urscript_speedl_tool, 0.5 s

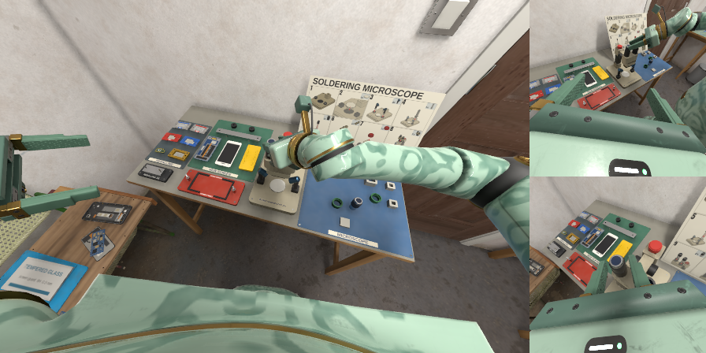R 26 333 335, -39 58 72, 88 -1 48, 38. L -305 234 185, 76 38 52, 53 10 -84, 110. Base. Camera 1331, 0 82 57, 100 0 0

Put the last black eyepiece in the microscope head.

speedl(in_tool([-0.050, 0.154, -0.085, -0.11, -0.01, 0.11]), a=5) # right
rq_move(166) # right
speedl(in_tool([0.000, 0.000, 0.000, 0.00, 0.00, 0.00]), a=5) # left
rq_move(0) # left
set_base([0.000, 0.000, 0.000])
